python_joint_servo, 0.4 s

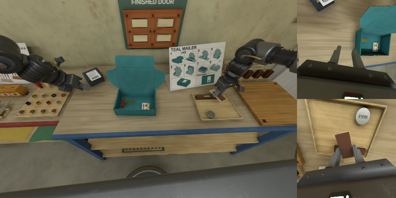R joints 100 54 -115 83 -73 7 102, 535 -485 100, 1 0 -100, -29 96 -1, 37. L joints 112 54 -113 117 -54 -4 -41, 553 287 211, 39 -28 -88, -27 -95 18, 35. Torso joints 754. Base. Camera 125 -7 623, 62 -6 -78, -9 -100 0
right.servo_j([1.738, 0.939, -2.013, 1.450, -1.273, 0.128, 1.785])
right.gripper.move(0.037)
left.servo_j([1.954, 0.944, -1.979, 2.036, -0.938, -0.064, -0.723])
left.gripper.move(0.035)
torso.move(0.754)
base.move(0.000, 0.000, 0.000)

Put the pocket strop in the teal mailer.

right.servo_j([1.796, 0.801, -2.034, 1.634, -1.261, 0.142, 1.881])
right.gripper.move(0.026)
left.servo_j([1.952, 0.944, -1.980, 2.036, -0.936, -0.067, -0.723])
